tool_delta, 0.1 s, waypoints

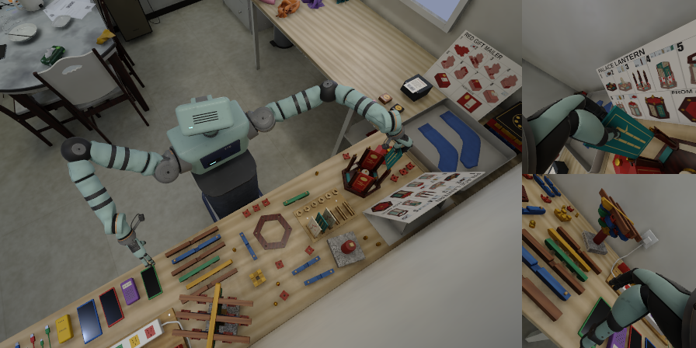R -515 1097 189, 0 100 0, 50 0 -86, 81, tips 13 -10 103, 18 89 104, 3 90 105. L 537 976 578, 2 100 0, -99 2 14, 0, tips 13 -34 104, 17 -44 104, 3 -42 104. Base. Camera 2052, -4 90 44, 100 4 0

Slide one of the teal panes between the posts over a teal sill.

R500500500500500500500 L497501509500496500500t503460473i498526483m502519486 B500499500
